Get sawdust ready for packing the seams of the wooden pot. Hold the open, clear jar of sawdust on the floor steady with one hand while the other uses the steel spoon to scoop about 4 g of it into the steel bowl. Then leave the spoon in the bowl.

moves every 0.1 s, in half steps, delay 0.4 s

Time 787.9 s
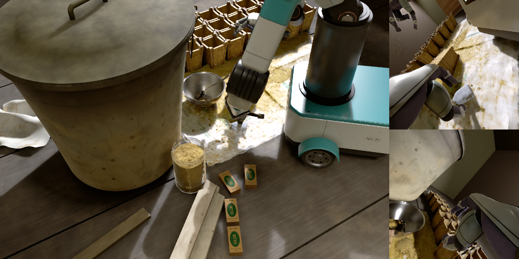C546 R537740605443582507419443511056t515512622i523583623m507583623r491532578l482532570e597656654 L532790533496600507481507402054t515487622i524418623m506418623r492469578l482468571e526678459

L500522502
L500512502
hold
hold
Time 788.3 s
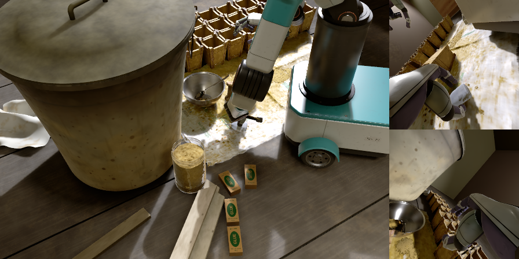C546 R537740605443582507419443511056t515512622i523583623m507583623r491532578l482532570e597656654 L532796535496600508478507403054t515487622i524418623m507418623r492469578l482468571e531682465

hold
hold
hold
hold
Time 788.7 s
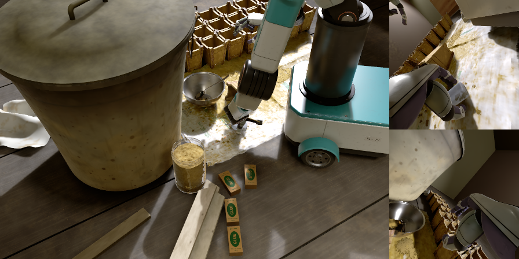C546 R537740605443582507419443511056t515512622i523583623m507583623r491532578l482532570e597656654 L532799535496600508478507403054t515487622i524418623m506418623r492469578l482468571e534684467

hold
hold
hold
hold
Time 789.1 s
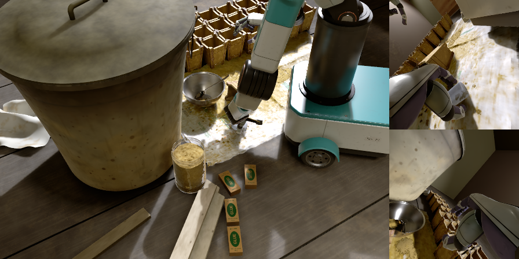C546 R537740605443582507419443511056t515512622i523583623m507583623r491532578l482532570e597656654 L532799535496600508479507403054t515487622i524418623m506418623r492469578l482468571e534684467

hold
hold
hold
hold
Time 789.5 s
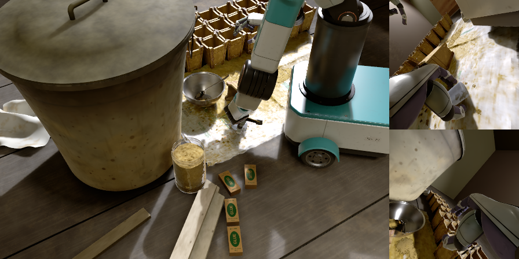C546 R537740605443582507419443511056t515512622i523583623m507583623r491532578l482532570e597656654 L532799535496600508479507403054t515487622i524418623m506418623r492469578l482468571e534684467

hold
hold
hold
hold
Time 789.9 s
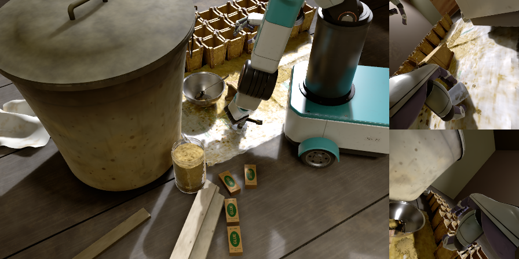C546 R537740605443582507419443511056t515512622i523583623m507583623r491532578l482532570e597656654 L532799535496600508479507403054t515487622i524418623m506418623r492469578l482468571e534684467

hold
hold
hold
hold
